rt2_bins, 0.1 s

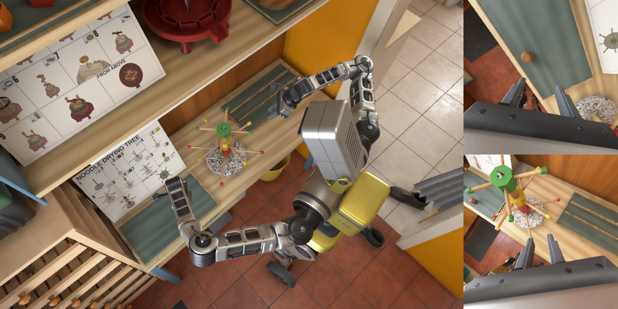R 403 -154 319, 42 28 -86, 54 -84 0, 26. L 482 339 154, 0 -1 -100, 61 -80 0, 60. Base. Camera 41 527 1471, 29 -33 -90, -78 -62 -2

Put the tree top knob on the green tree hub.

0 128 128 128 128 128 128 194 126 139 113 127 128 122 117 128 128 128
